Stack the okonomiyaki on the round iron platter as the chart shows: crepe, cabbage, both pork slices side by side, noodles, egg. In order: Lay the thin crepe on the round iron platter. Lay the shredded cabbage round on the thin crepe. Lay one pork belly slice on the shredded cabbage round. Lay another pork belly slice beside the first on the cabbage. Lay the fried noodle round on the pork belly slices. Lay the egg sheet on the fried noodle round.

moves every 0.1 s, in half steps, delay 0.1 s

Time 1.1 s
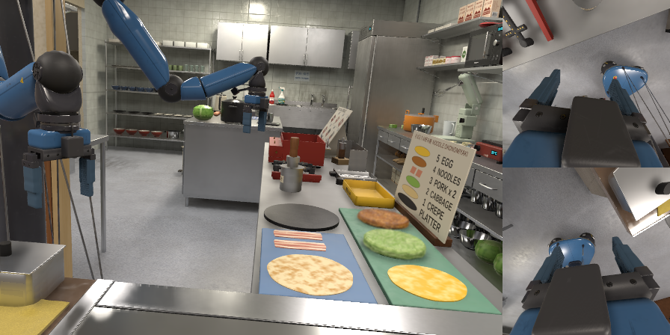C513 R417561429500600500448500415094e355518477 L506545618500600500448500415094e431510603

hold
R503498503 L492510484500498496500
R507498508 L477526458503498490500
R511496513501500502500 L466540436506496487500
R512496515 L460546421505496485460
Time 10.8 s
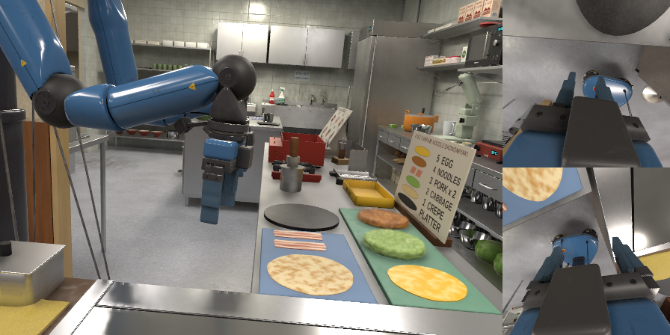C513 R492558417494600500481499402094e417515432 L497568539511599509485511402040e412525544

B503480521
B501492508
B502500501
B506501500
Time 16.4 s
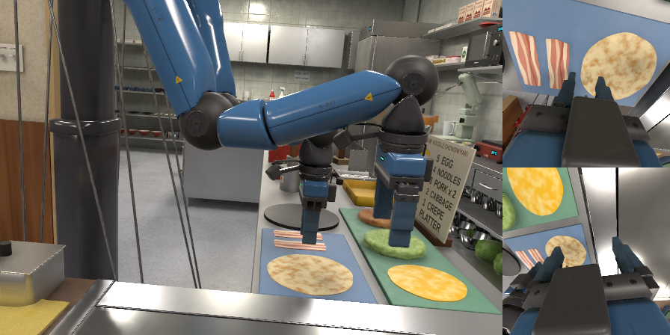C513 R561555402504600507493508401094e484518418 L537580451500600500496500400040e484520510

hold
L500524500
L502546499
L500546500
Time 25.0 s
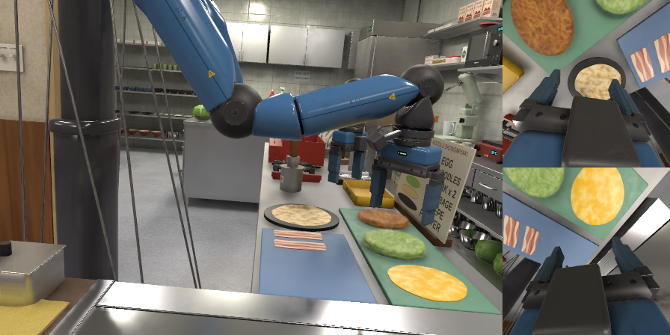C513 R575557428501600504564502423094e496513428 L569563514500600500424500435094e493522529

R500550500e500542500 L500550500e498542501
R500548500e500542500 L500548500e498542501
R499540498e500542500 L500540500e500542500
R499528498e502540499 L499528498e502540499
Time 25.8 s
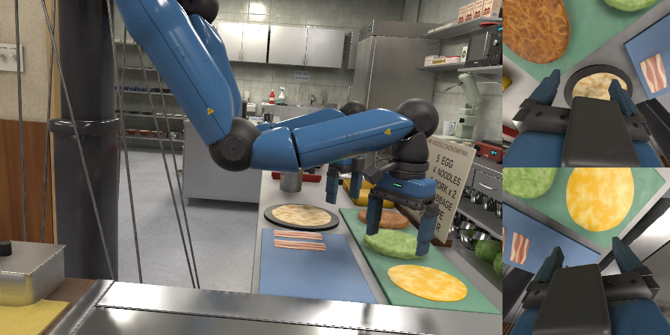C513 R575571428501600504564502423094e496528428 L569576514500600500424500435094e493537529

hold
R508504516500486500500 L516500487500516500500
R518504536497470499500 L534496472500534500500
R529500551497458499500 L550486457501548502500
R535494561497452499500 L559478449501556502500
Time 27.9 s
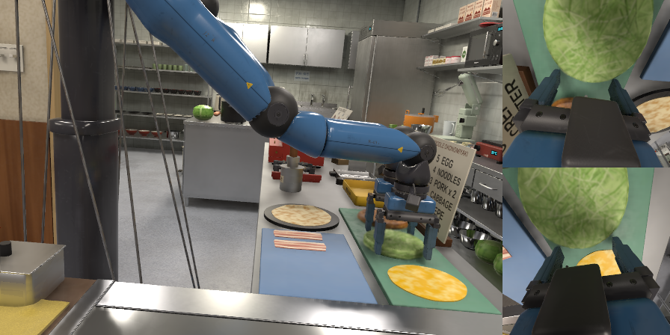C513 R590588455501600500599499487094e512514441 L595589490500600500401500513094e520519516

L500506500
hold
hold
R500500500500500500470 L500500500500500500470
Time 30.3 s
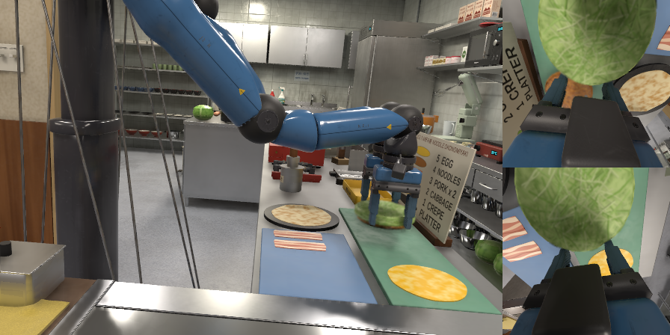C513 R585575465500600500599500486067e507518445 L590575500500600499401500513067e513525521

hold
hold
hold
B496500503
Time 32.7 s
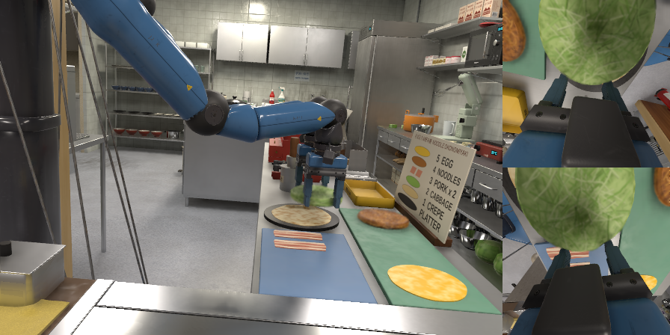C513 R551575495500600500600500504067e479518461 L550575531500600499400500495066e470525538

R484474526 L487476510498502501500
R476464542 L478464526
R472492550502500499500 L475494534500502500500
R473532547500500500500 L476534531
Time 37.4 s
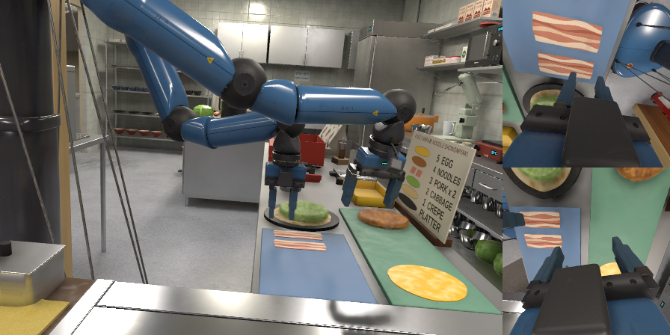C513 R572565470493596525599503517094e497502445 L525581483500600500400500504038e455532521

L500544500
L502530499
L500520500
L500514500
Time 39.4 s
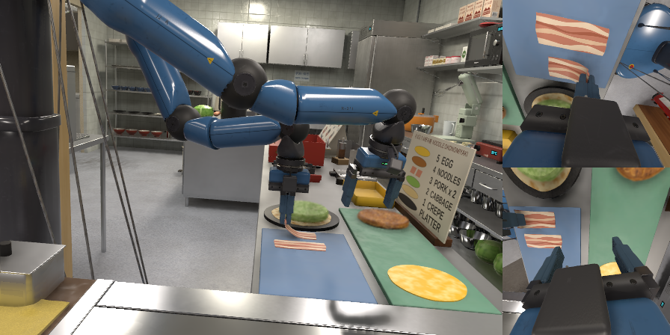C513 R572565470493596525599503517094e497502445 L528582483500600500400500504004e457530520

L522426500
L517440500
L510466498
hold
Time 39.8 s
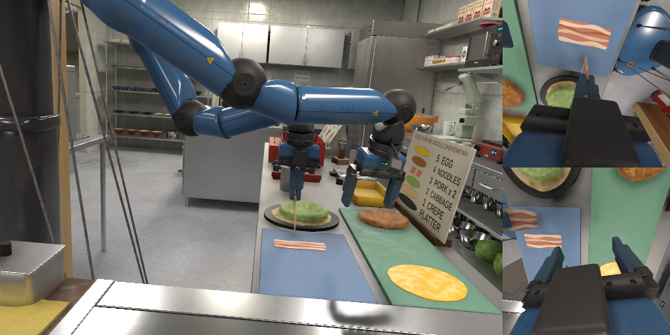C513 R572565470493596525599503517094e497502445 L533567483500600500400500504004e463527518

hold
hold
hold
L518476508499500496500
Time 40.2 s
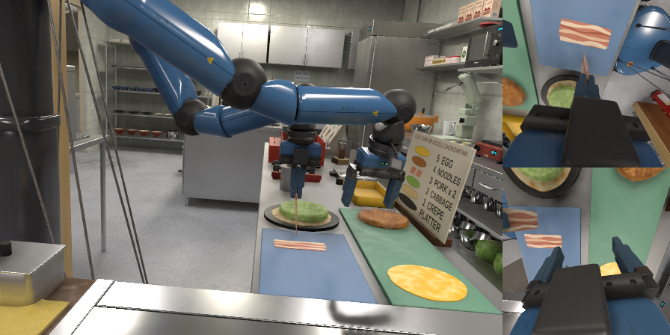C513 R572565470493597525599503517094e497502445 L533567483500600500400500504004e463526518

L540452519498500494500
L557440531496500491500
L566442541498500490500
L567444551498500490500
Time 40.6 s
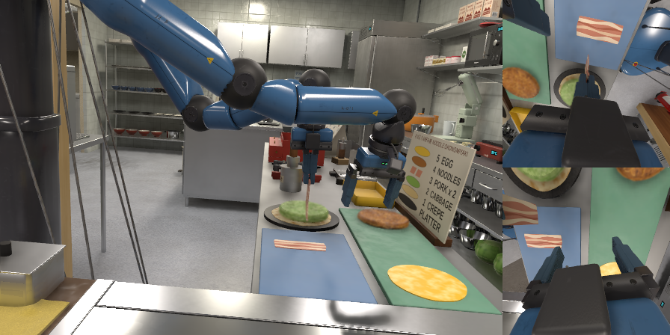C513 R572565470493596525599502517094e497502445 L542557488505600498400505504004e468523519

L563452561497500493500
L554470576499500496500
L543490586503500501500
L532514591505500507500
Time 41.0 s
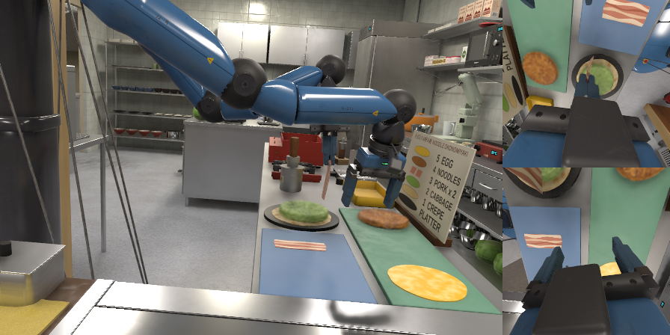C513 R572565470493596525599502517094e497502445 L555549502508600497400508504004e477517524

L523530592504500509500
L516544588504500509500
L508550581503500507500
L480560553
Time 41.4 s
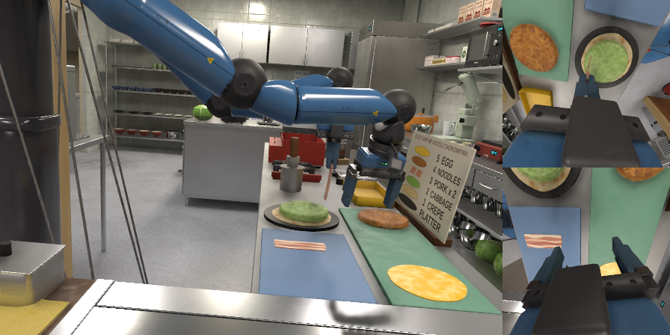C513 R572565470493597525599502517094e497502445 L560556522501600499400501504004e482514532

L449568524
L430570508
L426566503
L432562501
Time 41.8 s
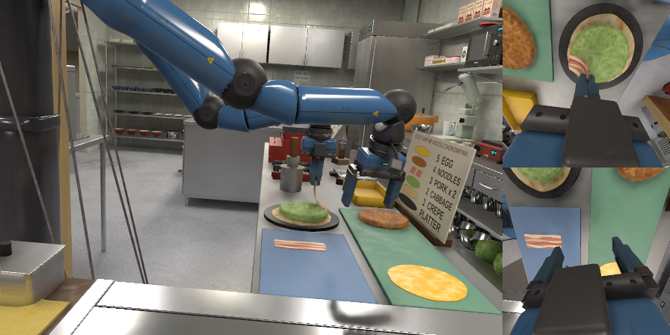C513 R572565470493596525599503517094e497502445 L549571528501600500400501504004e472523536

L444554501
L460540501
L472528500
L481518501
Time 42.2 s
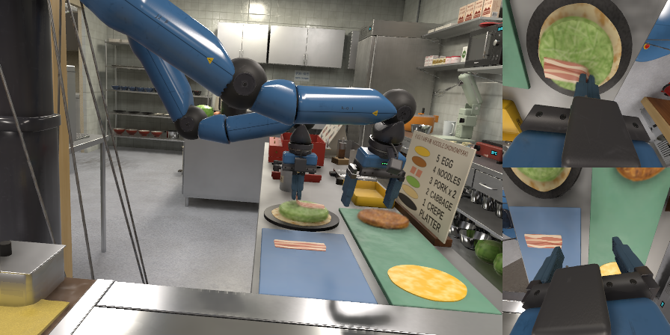C513 R572565470493597525599503517094e497502445 L538581528500600500400500504004e460532537

L487510501500500500532
L494504500
hold
L500500500
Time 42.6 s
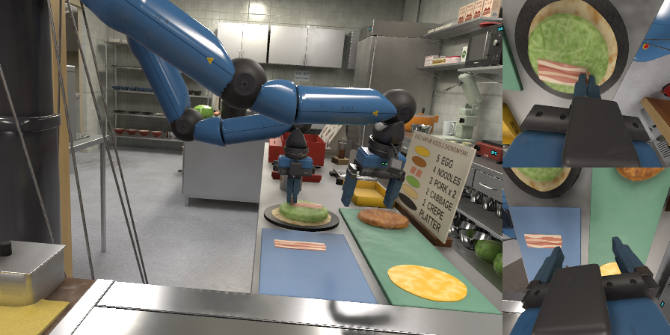C513 R572565470493597525599502517094e497502445 L536584528500600500400500504013e457533537

hold
hold
hold
hold
L500484500
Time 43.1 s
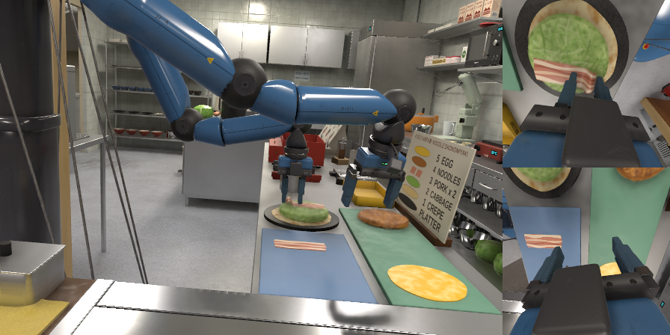C513 R572565470493597525599503517094e497502445 L536584528500600500400500504036e457533537

L499468496
R500500496502500499500 L497456482
R500500489 L493452462500500500503
R500500483504500500500 L490462431
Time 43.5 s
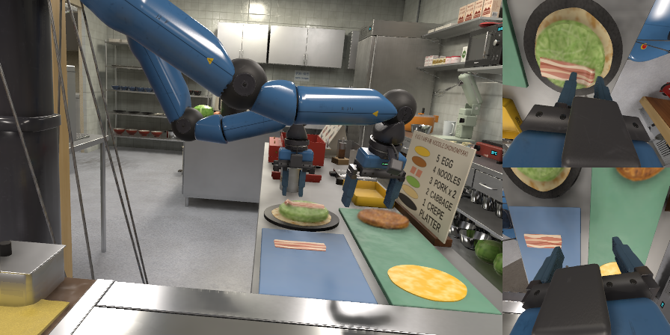C513 R572565470493596526599502517094e497502444 L536576525501600500400501504036e457533537

R498500479506500500500 L485476409
R499500477508500499500 L482482400
R499500477509500501500 L484482399
R497500477507500502500 L484484399
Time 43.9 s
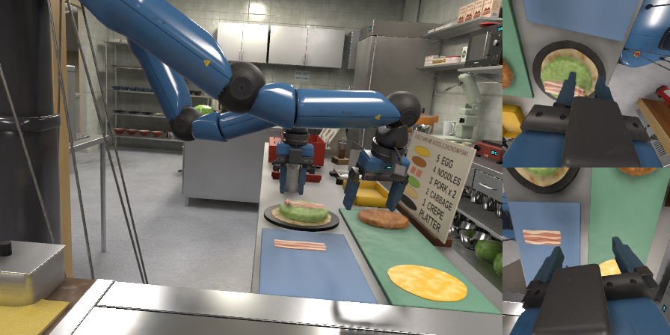C513 R572565465494595531599501517094e496503441 L532571506501600500400501504039e458532530

R498500479506500500500 L482490400
R500502478506500500500 L481502402
R500500478506500500500 L479512405
R500500478506500500500 L481530409
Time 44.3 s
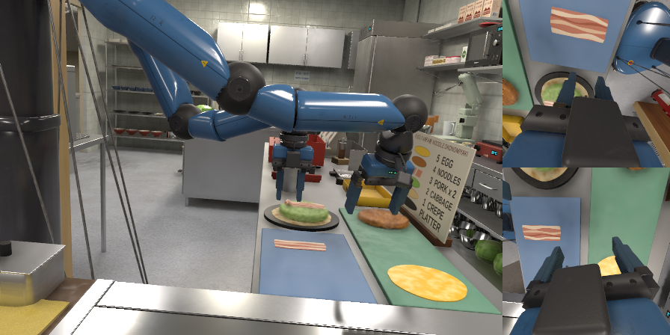C513 R572565460493593536599501517094e496504437 L528570484500600500400500504039e459530521

R499500481506500500500 L482542417
R499498487504502500500 L485544441
R499498492 L492538464
R500500496502500499500 L496524484
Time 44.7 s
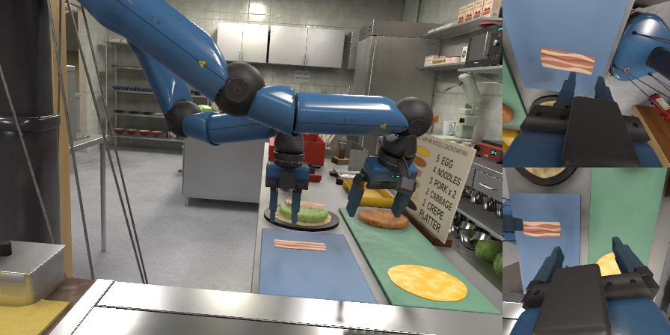C513 R572565456494592539599500516094e496504434 L525579468500600500400500504039e459527513

R500500500 L499508496
hold
hold
hold
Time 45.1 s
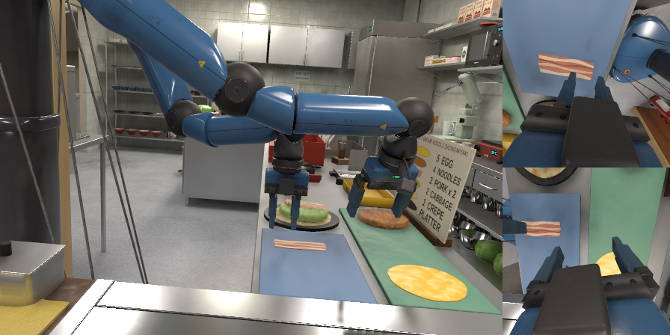C513 R572565456494592540599499517094e496504434 L525581467500600500400500504039e459527512

hold
L500522500
L500542500
L499542498
L499532498500500500500
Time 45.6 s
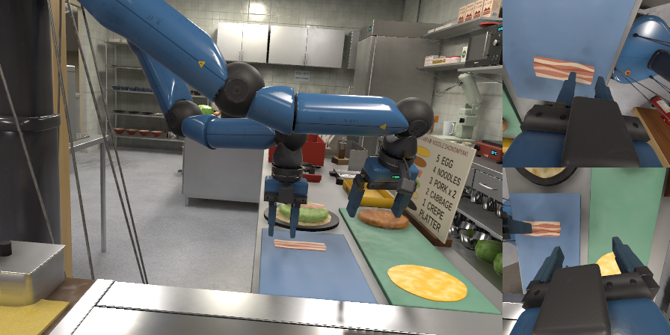C513 R572565456494592540599499517094e496504434 L525587467500600500400500504039e459527513

L500522500
L500514500
hold
hold
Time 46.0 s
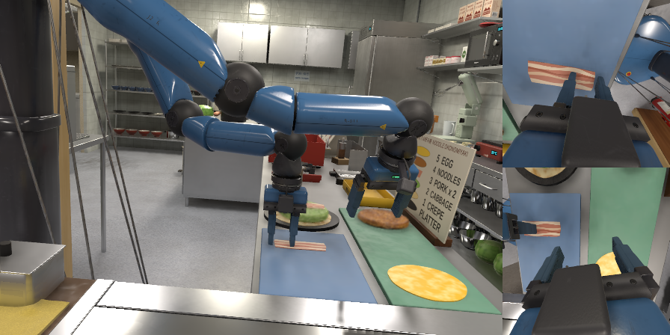C513 R572565456494592540599499517094e496504434 L525591467500600500400500504038e459527512

L498504501501500502461
hold
hold
hold
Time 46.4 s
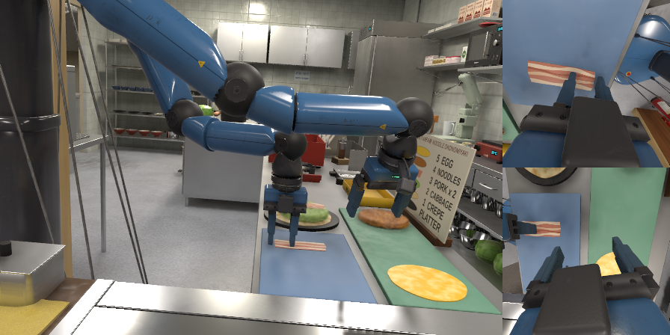C513 R572565456494592540599499517094e496504434 L525591467500600500400500504038e459526512

hold
L498504501
hold
hold
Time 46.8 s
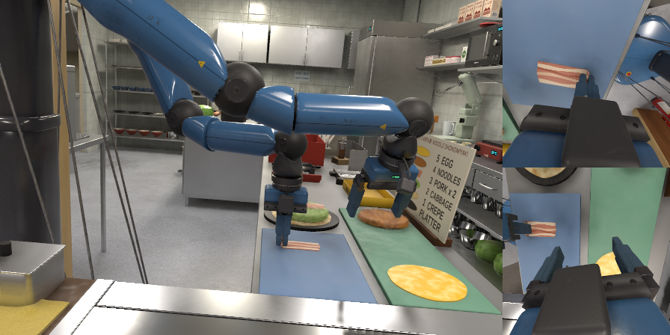C513 R572565456494592540599499517094e496504434 L525591467500600500400500504003e459526512

L498498501
L503488501
L509472501
L514454499
L517440500
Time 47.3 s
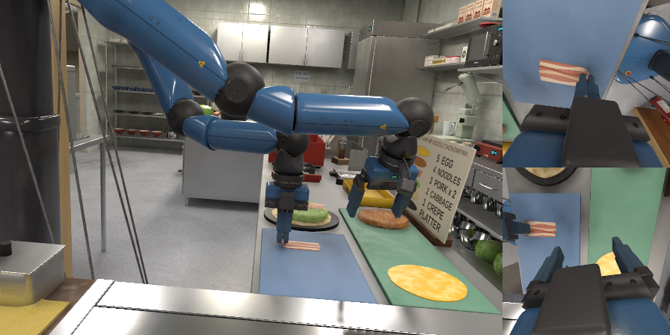C513 R572565456494592540599499517094e496504434 L526588467500600500400500504003e460526512

L522424500
L523424499
L521432498
L514454499
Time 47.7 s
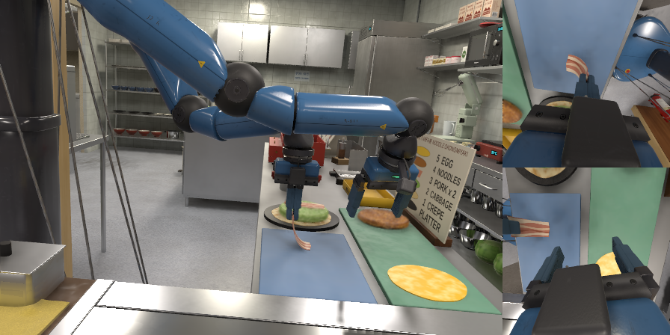C513 R572565456494592540599499517094e496504434 L530573466500600500400500504003e464523510

L506478500
hold
hold
hold
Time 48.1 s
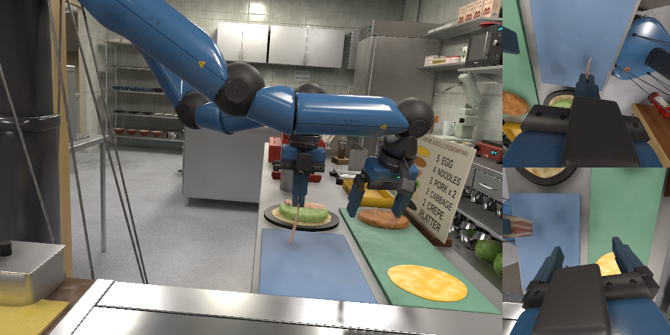C513 R572565456494592540599499517094e496504434 L532567466500600500400500504003e466521509

hold
L517476510499500498500
L537450524499500496500
L552436538499500496500
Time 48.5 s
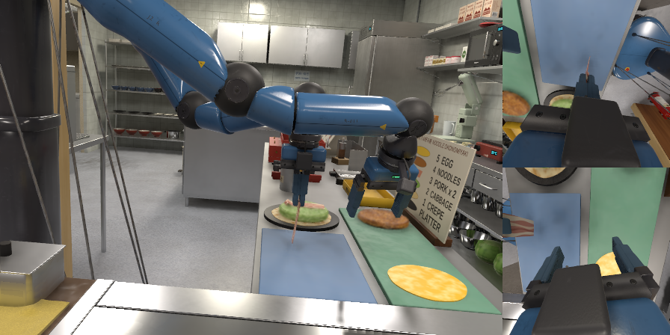C513 R572565456494592540599499517094e496504434 L533565467500600500400500504003e467520510

L559436550499500496500
L562440559498500494500
L561450568498500494500
L554468577
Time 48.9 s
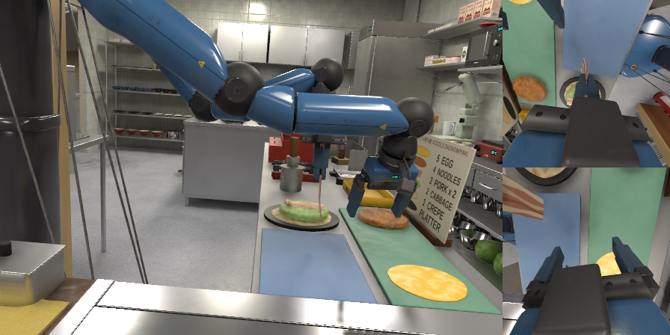C513 R572565456494592540599499517094e496504434 L546551477504600498400504504003e475515513

L549488586
L541512591501500502500
L531530593501500504500
L521546591504500505500
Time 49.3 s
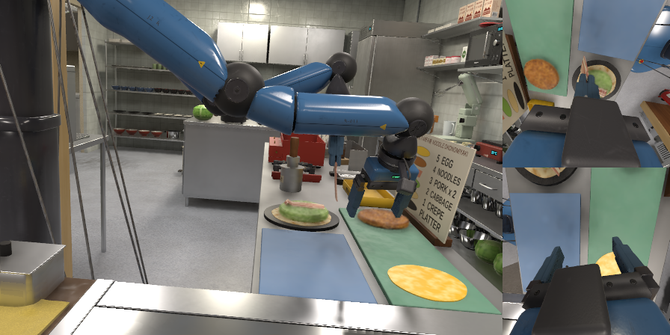C513 R572565456494592540599499517094e496504434 L557548496504600498400504504003e482511521

L509554582504500505500
L482562559
L453568534501500502500
L435572515
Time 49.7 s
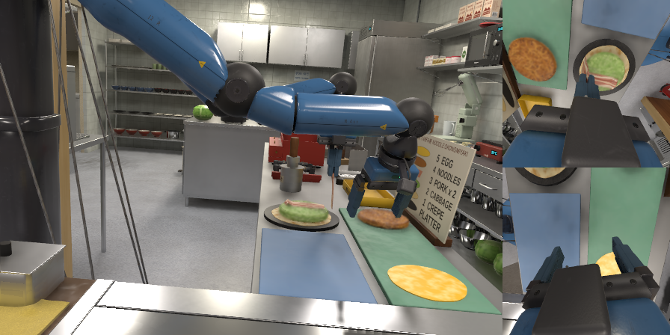C513 R572566456494592540599499517094e496504434 L559560513500600499400500504003e481515529

L427570505
L430566502
L441558502
L456544502
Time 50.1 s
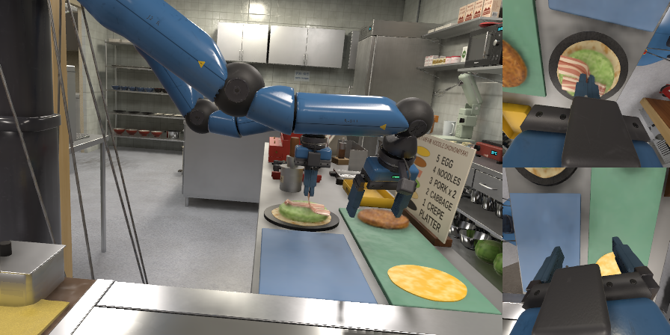C513 R572565456494592540599499517094e496504434 L544576515500600500400500505003e466527532

L468530502
L480518499
L487510499500500500533
L494504500
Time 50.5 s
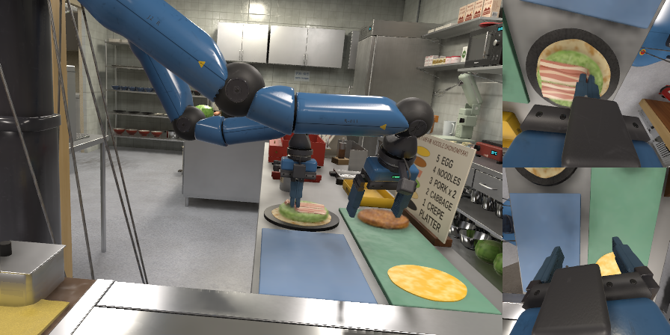C513 R572565456494592540599499517094e496504434 L536583516500600500400500505003e459532533

hold
hold
hold
hold
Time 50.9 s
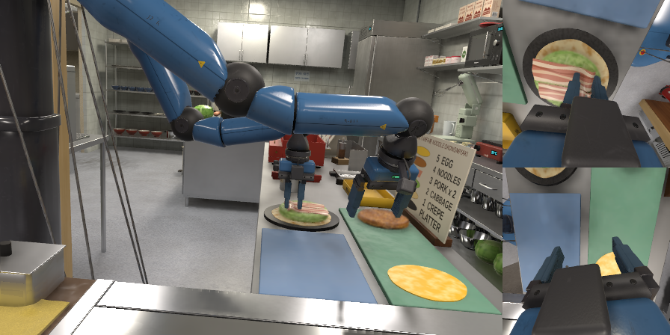C513 R572565456494592540599499517094e496504434 L536584516500600500400500505032e458532533

hold
hold
L498486501
R499500503 L500470500
R497500510498502501500 L508450503
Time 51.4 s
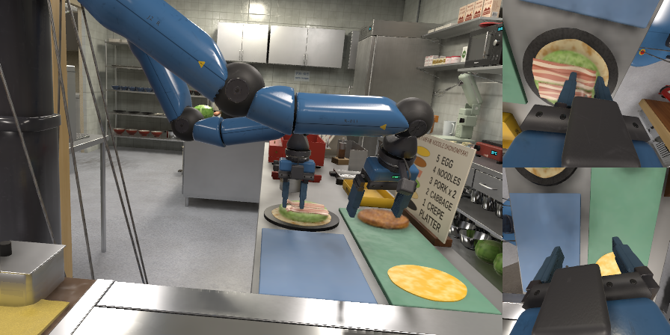C513 R572565456494592540599499517094e496504434 L536583516500600500400500505036e458532533

R494498522494502500500 L519438510500500500540
R486498551487506501500 L543448522500500500540
R478500575482510498500 L564464531501498502540
R480500579482512498500 L567472534500498500540
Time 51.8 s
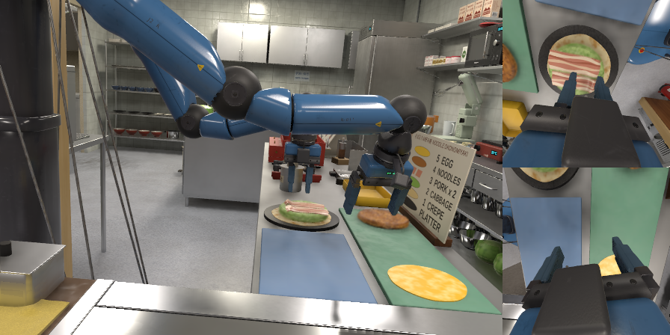C513 R570565462495593535599500514094e494507438 L541571518500600500400500505037e464529533

R483500565485510500500 L555478530500500500540
R491500536 L530488516500500500528
hold
R499498498 L499498496
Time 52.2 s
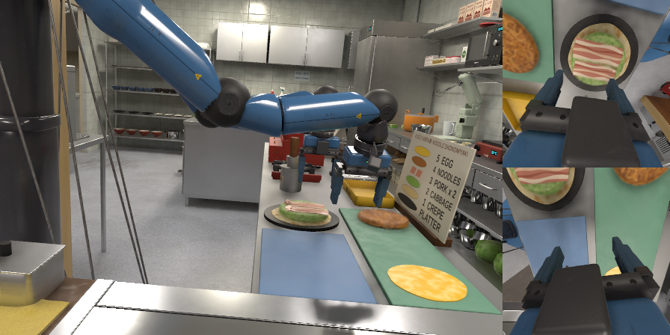C513 R567566476497597525600501507094e490511446 L552567524499600500400499504091e474522534

hold
hold
hold
hold
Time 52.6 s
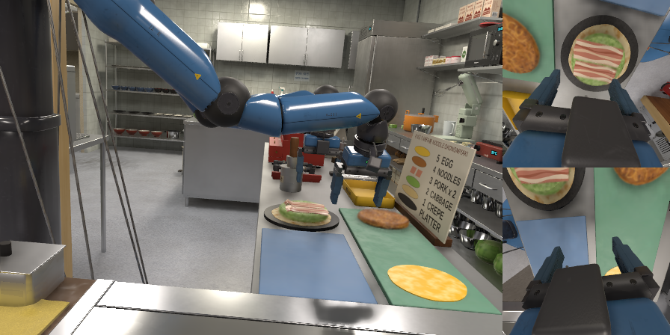C513 R567565475497597526600501507094e490511446 L552567523500600500400500504094e474522534

hold
hold
R497498499
hold
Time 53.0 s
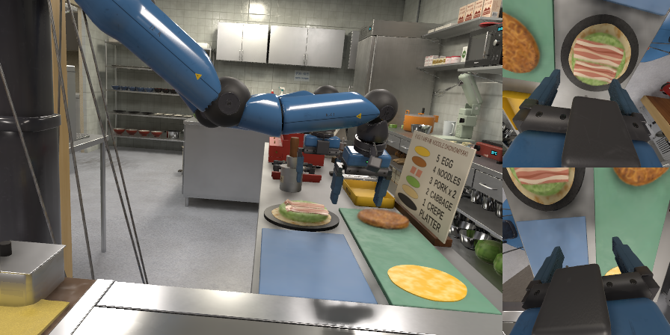C513 R567565475497597526600501507094e490511446 L552567524500600500400500504094e474522534

hold
hold
B501500500
B504499501
B510499503
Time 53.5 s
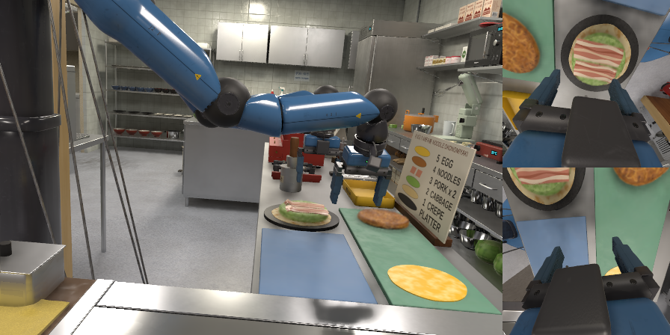C513 R567565475497597526600501507094e490511446 L552567524500600500400500504094e474522534

B515498504
B519498504
B523497505
B527497506
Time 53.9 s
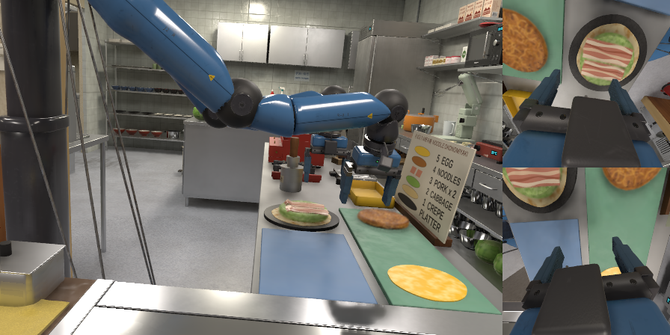C513 R574565477497597526600501509094e496511447 L559567525500600500400500503094e480522535

B528497507
B529497507
B529496507
B529496507
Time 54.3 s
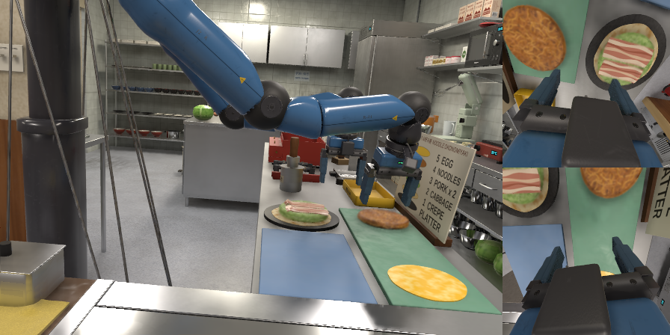C513 R587565480496597526599501511094e509511448 L571567527500600500400500500094e491522536

B526497507
B524497506
B520498505
B516498504
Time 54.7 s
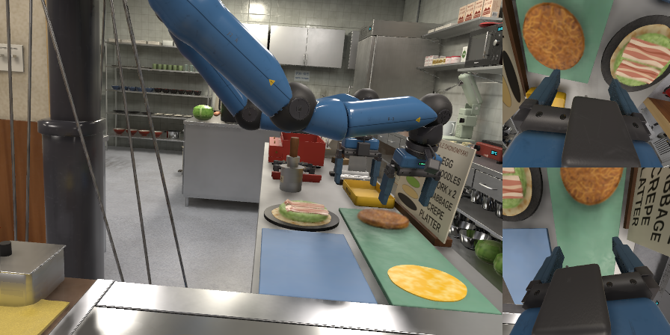C513 R599566482496597526599501513094e522511449 L582567530500600500400500498094e502522536

B511499503
B507499501
hold
hold
